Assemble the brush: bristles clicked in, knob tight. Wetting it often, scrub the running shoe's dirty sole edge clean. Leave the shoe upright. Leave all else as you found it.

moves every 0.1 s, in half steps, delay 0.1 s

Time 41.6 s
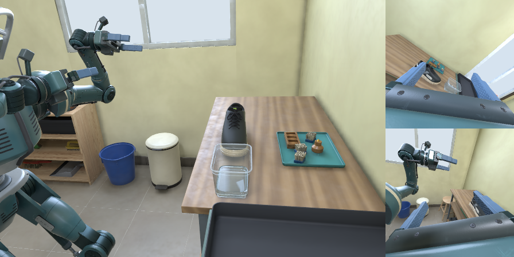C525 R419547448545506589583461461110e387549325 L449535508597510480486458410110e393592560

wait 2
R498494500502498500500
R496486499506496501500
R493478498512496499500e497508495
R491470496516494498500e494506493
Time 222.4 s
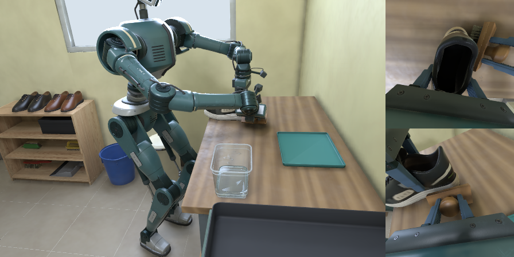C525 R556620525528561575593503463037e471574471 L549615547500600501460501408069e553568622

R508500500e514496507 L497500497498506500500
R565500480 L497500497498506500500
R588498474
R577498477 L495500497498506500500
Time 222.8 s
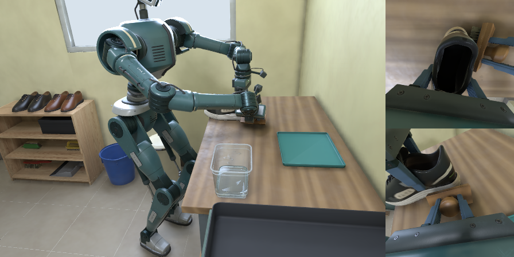C525 R560620524526560576593505464037e471574471 L548615547500600501458501409069e553568622

R517498496 L495500497498506500500
R452500516 L495500497498506500500
R415500529 L495500497500506500500
R407500533 L495500497498506500500
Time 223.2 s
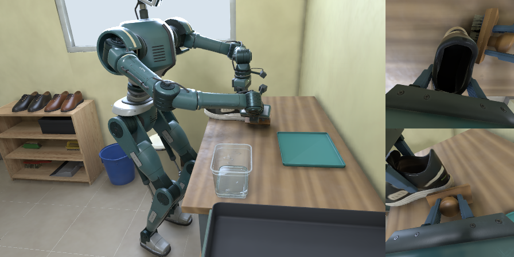C525 R560620523527561575593504463037e474573474 L548615547500600501456500410069e553568622

R453500518 L495500497498506500500
R523500494 L495500497498506500500
R576498475 L495500497498508500500
R588498472
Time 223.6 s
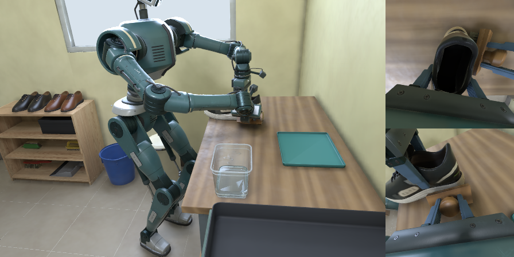C525 R558620523526560575593505464037e471574471 L548615547500600500454500411069e553568622

R567498479 L494500499500508500500
R502500501 L494500499498508500500
R445498520501502498500 L493500498498508500500
R411500530 L493500498500508500500
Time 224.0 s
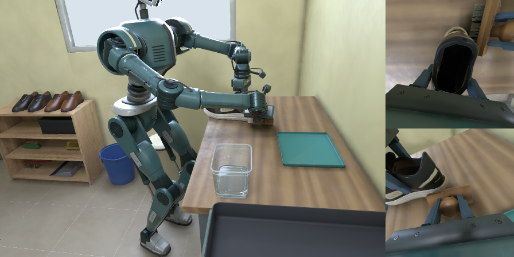C525 R561620522527560575593504463037e473574473 L547615548500600501452501413069e553568622

R411500530e431502445 L495500497498508500500
R466500512 L495500497498508500500
R536498489 L495500497498508500500
R582498474 L496500499498508500500
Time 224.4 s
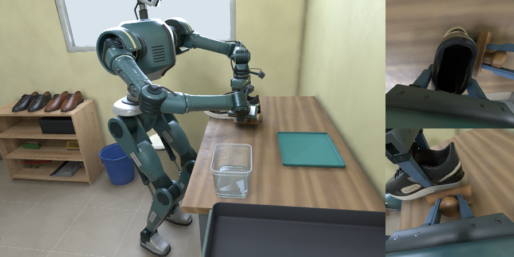C525 R554620524527560576593504464037e467574468 L547615548500600501449501414069e553568622

R592498471 L494500499498508500500
R546498487 L494500499498510500500
R474498511 L494500499
R422500525 L491500498498510500500
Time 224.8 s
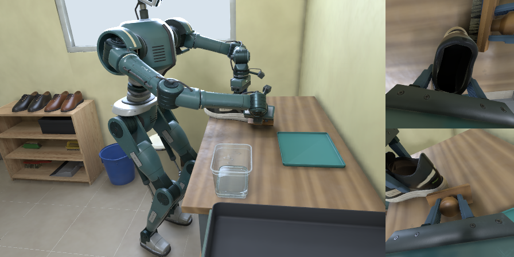C525 R562620521527560575593504464037e474573474 L546615548500600501446500416069e553567623

R405500532 L493500498498508500500
R432498525 L494500499498508500500
R499500502 L494500499498510500500
R559500481 L494500499498510500500
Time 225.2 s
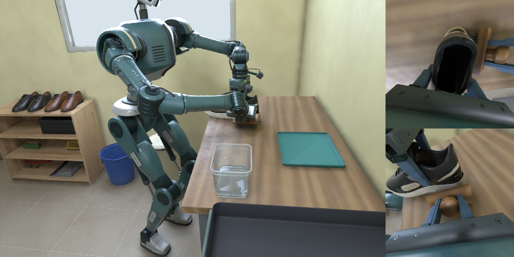C525 R550620524527560575593504463037e464574466 L545615548500600500442500418069e553567623

R593500469 L494500499499510502500
R571498478 L492500502499512502500
R495498503 L492500502498512500500
R432498523 L492500500498510500500
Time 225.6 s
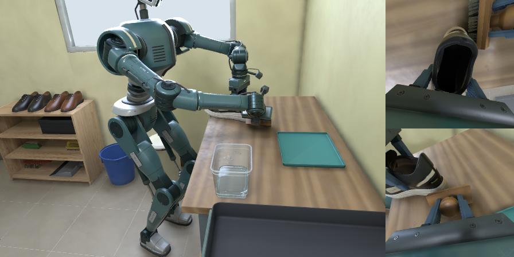C525 R561620520526560575593504464037e473573473 L545615549500600500438500422069e554567624

R400500531e419504438 L492500500498510500500
R416500527e438498456 L492500500499510502500
R483500506 L492500502500510502500
R540500488 L494500501498510500500
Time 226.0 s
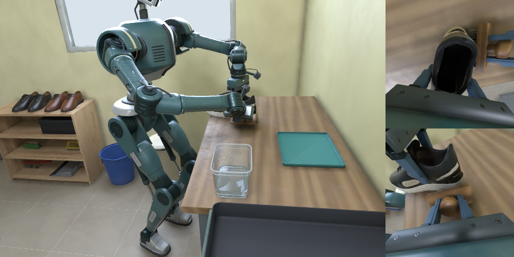C525 R546620525528560575593504463037e460574464 L544615550500600501434500425069e554567624

R544498487
hold
hold
hold
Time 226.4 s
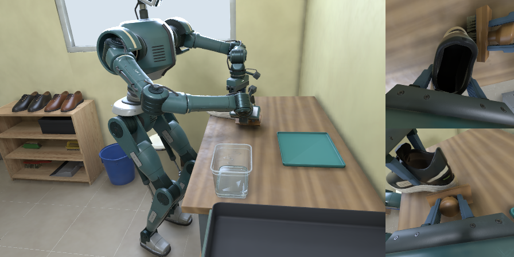C525 R552620523526560576593504464037e465574467 L543615550500600500432500426069e554567625

R508498500
R534498496 L502500493499494502500
R562498491 L508500490498484500500
R576498492 L514500488498478500500
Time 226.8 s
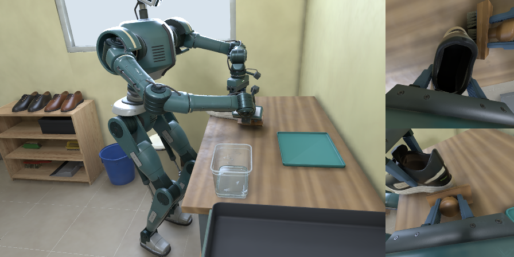C525 R558620521526560576593505465037e471573471 L544615549500600501437501422069e554567624

R569498495 L511500487498480500500
R510498508
R448498523 L497500495499502502500
R411500532 L495500495499506502500
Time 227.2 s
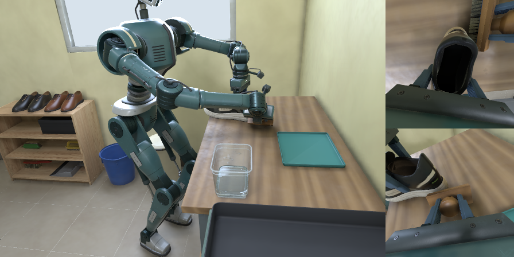C525 R560620522527560575593504464037e472573472 L546615548500600501445501416069e553567623

R406500536 L493500496499508502500
R457500519 L493500498496510501500
R525500494 L493500498496510501500
R550500486 L495500497498510500500
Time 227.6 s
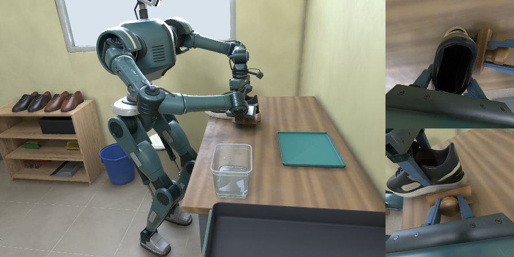C525 R552620524527560575593504464037e465574467 L546615549500600501443501418069e553567623

R530498495 L495500497
hold
hold
R546498487 L493500498499508502500
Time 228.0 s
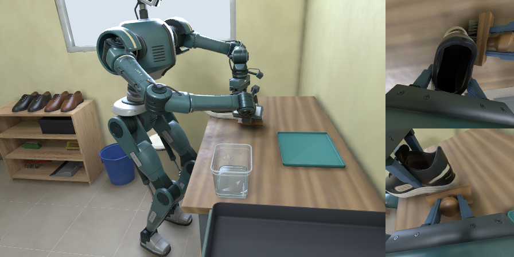C525 R555620523526560576593505464037e468574469 L546615549500600501442501419069e553567623

R574498476 L491500498499512502500
R521498495 L492500500496512501500
R447498519 L492500500498512500500
R405498532e421504437 L489500499498512500500
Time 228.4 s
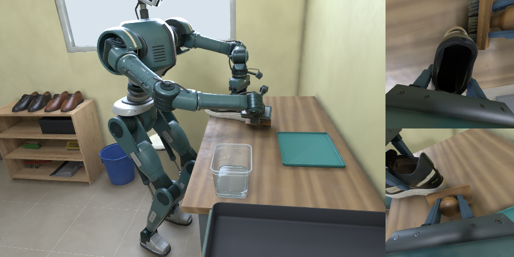C525 R558620521527560575593504464037e470574470 L545615549500600501437501422069e554567624

R405498532e427498446 L491500498498510500500
R461500516 L494500501498510500500
R531500492 L494500501499512502500
R581500476 L494500501499512502500
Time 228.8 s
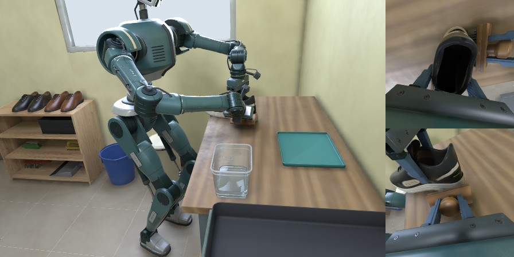C525 R550620524527560576593504464037e463574465 L544615550500600501433501426069e554567624

R592498471 L492500502498512500500
R531498490 L490500502498514500500
R452498516 L490500502499514502500
R405500532 L490500502499514502500
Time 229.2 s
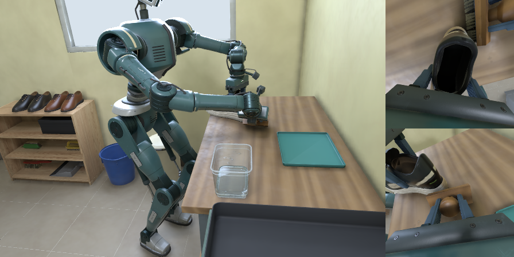C525 R558620520526560575593504464037e471573471 L543615551500600501428501430069e554567625

R399498535 L492500502498512500500
R453498518 L492500502498512500500
R523500494 L494500501499512502500
R576500475 L494500501499514502500
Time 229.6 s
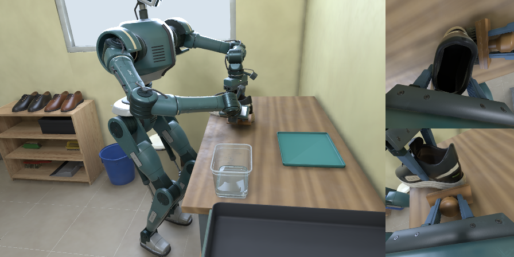C525 R545620524527560575593504464037e459574463 L541615552500600501423501436069e554567626

R592498471 L493500504499514502500
R536498489 L493500504499514502500
R455498517e462496472 L493500504499514502500
R407500531e426496450 L492500502499514502500
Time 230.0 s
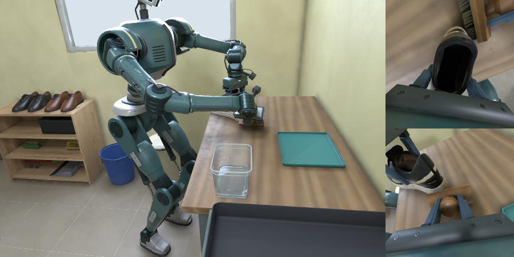C525 R551620522527560575593504464037e464574466 L541615553500600501418501443069e554567627

R401498533 L492500502499514502500
R453500518502498501500 L496500501499512502500
R525498494 L496500501499512502500
R579498477 L496500501499514502500
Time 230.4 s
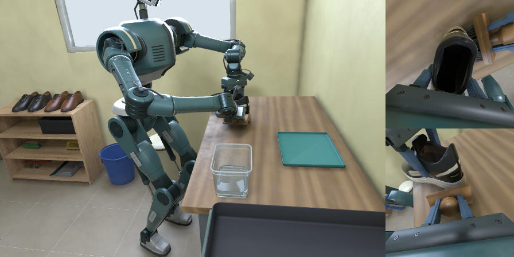C525 R542620524527560576593505464037e456574462 L540615554500600501414501450069e554566628

R594498471 L496500501499514502500
R540498488 L496500501499514502500
R458498514 L496500501499514502500
R409500531 L494500501499512502500
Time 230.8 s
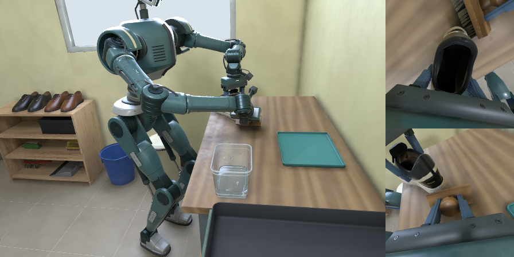C525 R548620522527560576593505464037e461574464 L540615554500600500410501457069e554566628

R403498534 L496500501499512502500
R459498516502498500500 L498500500499512502500
R529498493 L500500500500512502500
R583498476 L500500500500512502500
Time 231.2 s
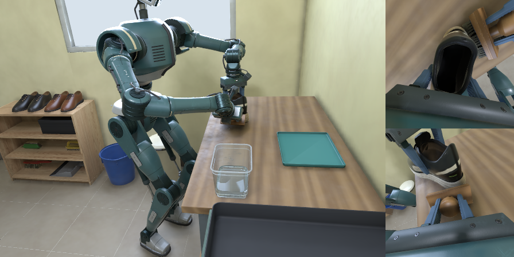C525 R539620524527559576593505463037e454574461 L540615555500600501407501464069e554566629

R598496470 L500500500499512502500
R541498490e535494516 L500500500499512502500
R461498516 L500500500499512502500
R411498532 L500500500499510502500
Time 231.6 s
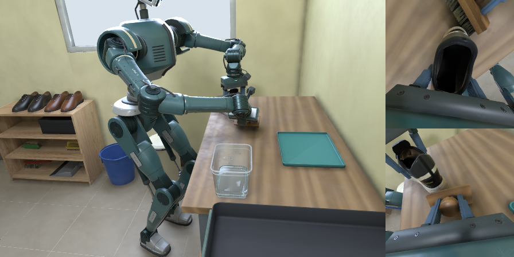C525 R549620521527560576593505464037e463574465 L540615555500600500404500470069e554565629

R407498533 L500500498500510502500
R461498516 L502500500500510500500
R531498492 L502500500500512500500
R552498485
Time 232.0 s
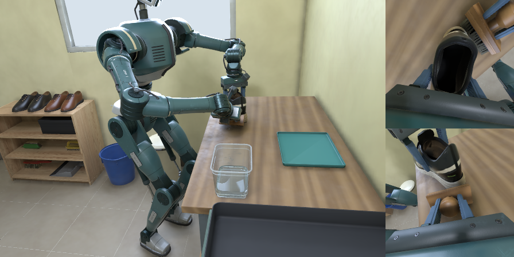C525 R538620524527559576593505464037e453574460 L540615555501600500402501478069e554565630

R529498493
L498500499499502502500
hold
hold
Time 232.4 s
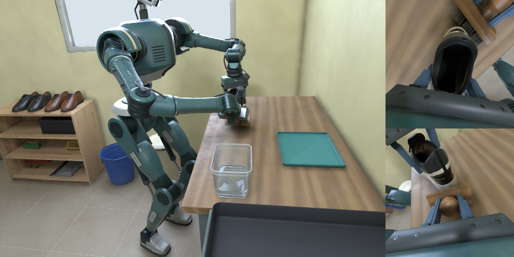C525 R541620523526560576593505464037e456574461 L541615555500600500402500479069e554565630

R547498489 L500500500500506502500
R573498478 L502500500500510502500
R519498495 L502500500499512502500
R443498520 L502500500499512502500
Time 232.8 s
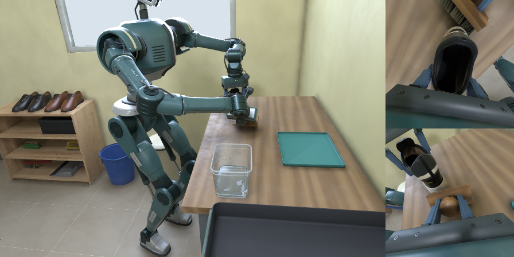C525 R548620520526560576593505464037e461574464 L541615556500600500401500484069e554565630

R407498531 L501500498500512500500
R418498528 L503500497500510500500
R483500508 L506500499500510500500
R552498485e542500519 L506500501500512500500
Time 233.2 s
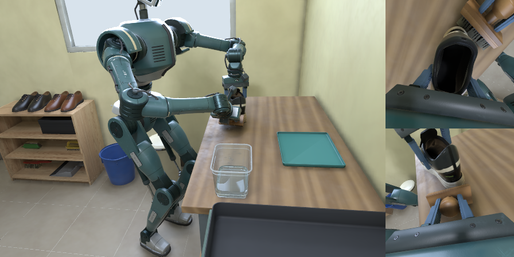C525 R535620525527559576593504463037e450574459 L542615556500600500400500492069e554564630

R592498471e575498535 L506500499500512502500
R588498472 L506500499500512502500
R519498495 L506500499498512500500
R445498520 L504500499498514500500
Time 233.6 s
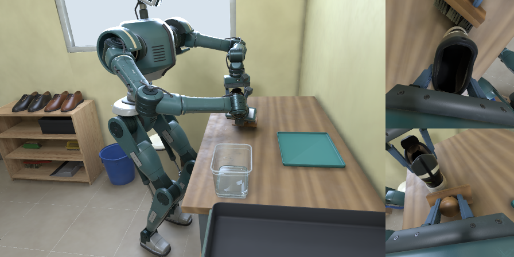C525 R548620520526559576593505464037e461574464 L543615556500600500400500500069e554564631

R409500531 L503500497500512500500
R418498528502498500500
R483498508 L503500497500504500500
R544498487
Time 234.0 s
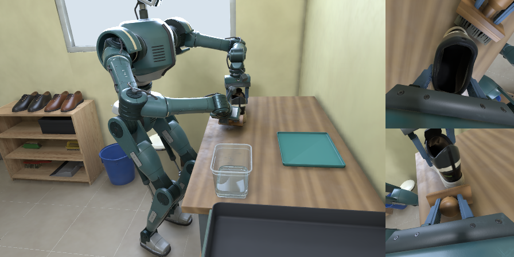C525 R534620524527559576593504463037e449574459 L544615556500600500400500506070e554564630

R548492476
R516482471
R491468457500504500500
R486452444499506502500
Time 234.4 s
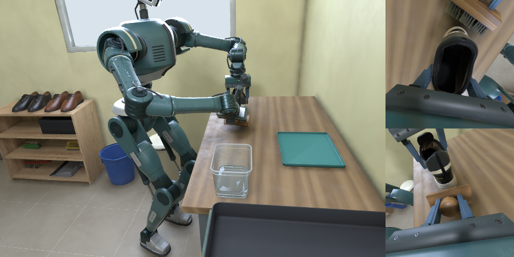C525 R539616517527559576593505463037e452572459 L544615555500600500400500507070e555564630

R489438437497514505500
R490428434494520510500
R490420434493524512500e464440472 L498500500500498502500
R492416436493526512500e465440476 L496500501500494502500
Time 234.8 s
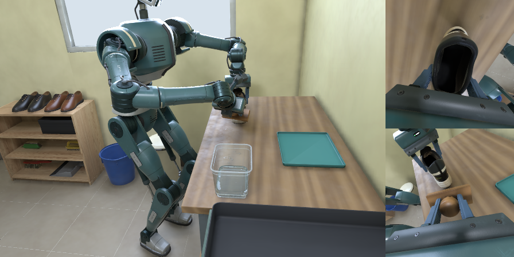C525 R536604505533563571588508453037e446565454 L544615555500600500400500507070e555564630

R492422436493528512500e469446481 L494500501500488502500
R494428434493530512500 L490500500500484500500
R493444430493532512500 L490500500500484500500
R490462426493532512500 L492500500500486502500
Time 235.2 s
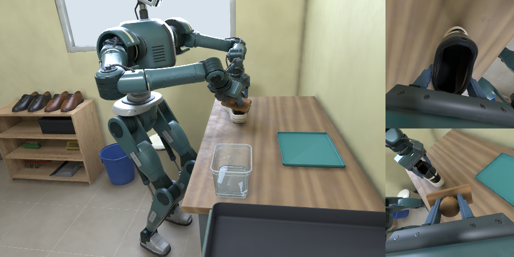C525 R534586489542570557572513432037e437551449 L542615555501600500400501496070e554564630

R490476424491532515500
R490486424491534515500
R490492424491534513500
R490496424491534513500
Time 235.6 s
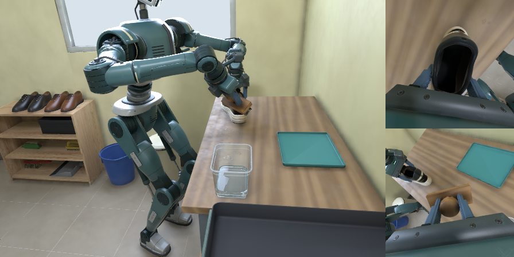C525 R531582473546578542552515416037e431547448 L542615555500600500400500493070e554564630

R490498424491534515500
R487504423491534515500
R487506423491532515500
R487508423491532515500e498486499
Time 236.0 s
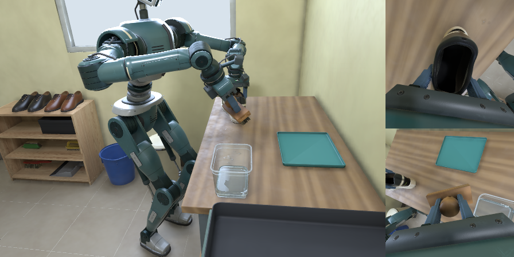C525 R529583456546585525527514405037e429545448 L542615555500600500400500493070e554564630

R487508423491534513500e499486502
R485510423489534513500e500488500
R485512423491534515500
R488510425491534515500
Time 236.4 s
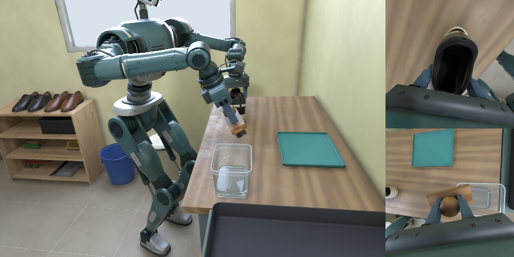C525 R526585442542590511505509401037e429542448 L542615555500600500400500493070e554564630

R486510427491532513500
R486510433491528513500
R490508449494522510500
R494504468495516505500
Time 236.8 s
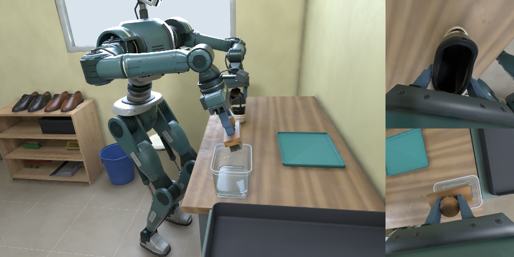C525 R522587427534594497482503402037e432541448 L542615555500600500400500493070e554564630

R496502484497508503500
hold
hold
hold
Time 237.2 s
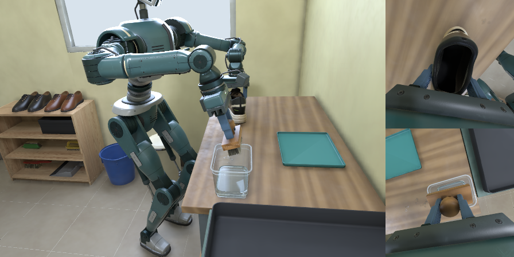C525 R522588424532595494476501403037e433541448 L542615555500600500400500493070e554564630

R500514500
R500534500
R500562500500500502500
R500582500
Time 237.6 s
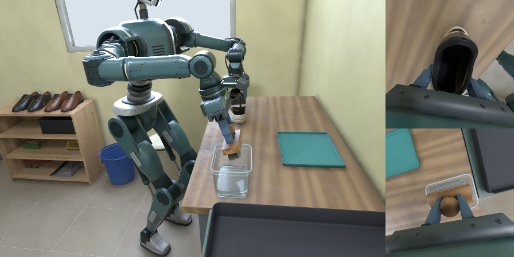C525 R522595423531595494477501403037e433544448 L542615555500600500400500493070e554564630

R500594502
R500592500502500500500
R500578500
R500556500
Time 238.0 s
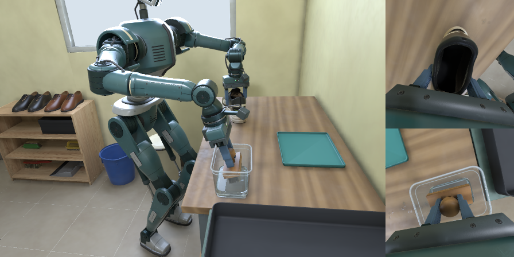C525 R522614423531595495476502403037e434550449 L542615555500600500400500493070e554564630

R500532502
hold
R500492500e504490499
R500476500
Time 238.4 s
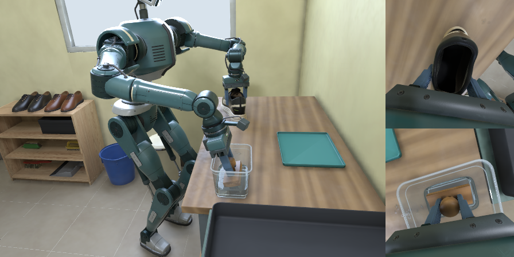C525 R522618424531595494477502403037e435551449 L542615555500600500400500493070e554564630

R500464500
R500460500
R500462500
R500464500
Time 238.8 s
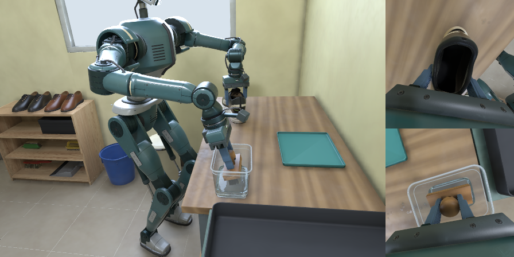C525 R522611424531595495476502403037e434549449 L542615555500600500400500493070e554564630

R500466500
R502466500
R500464500
R500462500
